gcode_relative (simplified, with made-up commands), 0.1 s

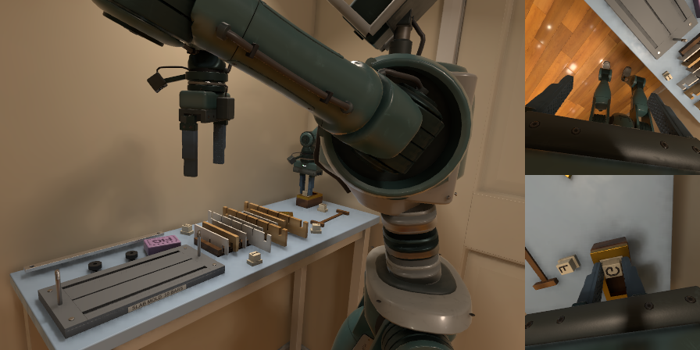R 254 -654 60, 0 1 -100, 87 -49 0, 28. L 340 138 300, 0 0 -100, 0 -100 0, 110. Base. Camera 97 696 414, 24 -95 -21, -97 -25 4

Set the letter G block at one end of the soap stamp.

T1 G91 G1 X0.0 Y0.0 Z0.0 A0.0 B0.0 C0.0 S37.7
